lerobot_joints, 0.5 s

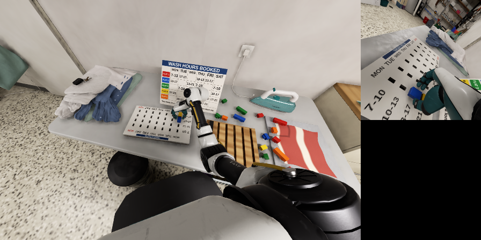R joints 29 5 87 37 -94 -56, 531 -165 799, 0 0 -100, 44 90 0, 29, tips 15 24 124, 23 68 125, 6 68 125, -10 43 56, -22 42 51. Torso joints 328. Base. Head -17 52. Camera 87 -25 1419, 55 -18 -81, -30 -95 1
{"j1.pos": 29.0, "j2.pos": 4.6, "j3.pos": 86.9, "j4.pos": 37.3, "j5.pos": -94.4, "j6.pos": -56.3, "grip.pos": 30, "thumb_x.pos": 15.5, "thumb_y.pos": 23.7, "thumb_z.pos": 124.3, "index_x.pos": 23.4, "index_y.pos": 68.2, "index_z.pos": 125.4, "middle_x.pos": 6.4, "middle_y.pos": 67.6, "middle_z.pos": 125.5, "ring_x.pos": -10.0, "ring_y.pos": 42.7, "ring_z.pos": 56.4, "little_x.pos": -22.1, "little_y.pos": 41.6, "little_z.pos": 51.0, "t1.pos": 328.4, "forward.pos": 0.0, "left.pos": 0.0, "turn_left.pos": 0.0, "pan.pos": -17.3, "tilt.pos": 51.7}

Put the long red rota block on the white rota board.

{"j1.pos": 28.2, "j2.pos": 16.2, "j3.pos": 92.6, "j4.pos": 43.5, "j5.pos": -97.7, "j6.pos": -36.2, "grip.pos": 36, "thumb_x.pos": 15.4, "thumb_y.pos": 22.5, "thumb_z.pos": 124.3, "index_x.pos": 23.9, "index_y.pos": 72.4, "index_z.pos": 125.5, "middle_x.pos": 6.4, "middle_y.pos": 72.3, "middle_z.pos": 125.6, "ring_x.pos": -10.0, "ring_y.pos": 41.6, "ring_z.pos": 63.6, "little_x.pos": -20.6, "little_y.pos": 38.7, "little_z.pos": 58.8, "t1.pos": 328.4, "forward.pos": 0.0, "left.pos": 0.0, "turn_left.pos": 0.0, "pan.pos": -17.2, "tilt.pos": 51.5}
